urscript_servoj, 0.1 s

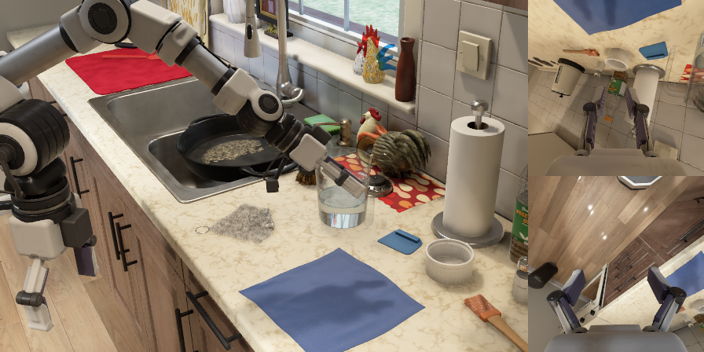R joints 151 0 94 0 -56 0, 564 -248 264, 0 0 -100, 0 100 0, 96. L joints 123 0 73 66 3 -45, 836 263 178, 78 5 -63, -26 93 -25, 35. Torso joints 720. Camera 1000 -791 759, -27 84 -46, 96 28 -5
servoj([2.6327, -0.0013, 1.6428, 0.0020, -0.9844, -0.0012]) # right
rq_move(0) # right
servoj([2.1422, 0.0067, 1.2690, 1.1538, 0.0558, -0.7916]) # left
rq_move(162) # left
set_torso([0.720])

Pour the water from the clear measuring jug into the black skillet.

servoj([2.0666, -0.0446, 1.2128, 1.4834, 0.3561, -1.0288]) # left
